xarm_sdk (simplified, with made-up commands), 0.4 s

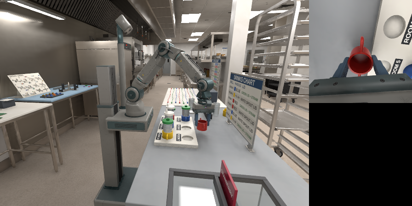R 511 -248 71, 0 0 -100, -98 -18 0, 56. Base. Camera 340 -1120 422, -11 96 -26, 99 12 0
arm.set_servo_cartesian([511.4, -248.3, 71.4, 179.9, 0.0, -79.7])
arm.set_gripper_position(436)
base.move(0.0, 0.0, 0.0)

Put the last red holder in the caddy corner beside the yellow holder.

arm.set_servo_cartesian([443.4, -315.6, 81.4, 180.0, 0.3, -82.6])
arm.set_gripper_position(415)
